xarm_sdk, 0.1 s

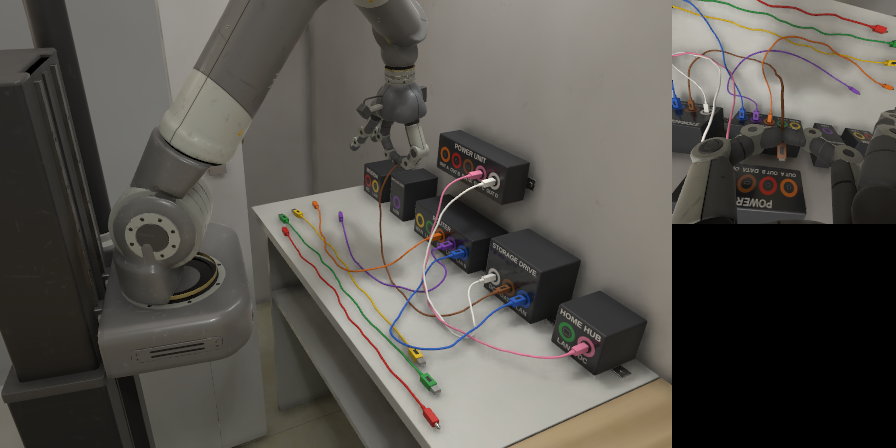R 521 290 229, 7 3 -100, -31 95 1, 0, tips 0 -13 158, 30 123 159, 0 7 161, -30 126 155. Camera 123 -699 648, 22 85 -47, 97 -25 0
arm.set_servo_cartesian([520.5, 290.5, 229.0, 179.4, 4.4, -161.7])
arm.set_gripper_position(0)
arm.move_thumb(0.0, -12.8, 158.3)
arm.move_index(30.3, 122.5, 159.0)
arm.move_middle(0.0, 7.3, 161.0)
arm.move_ring(-30.3, 125.8, 155.4)

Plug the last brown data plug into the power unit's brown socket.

arm.set_servo_cartesian([550.3, 264.0, 226.8, 179.8, 3.4, -169.2])
arm.move_thumb(0.0, -3.1, 152.1)
arm.move_index(30.3, 125.0, 156.5)
arm.move_middle(0.0, -8.6, 151.0)
arm.move_ring(-30.3, 125.5, 155.9)
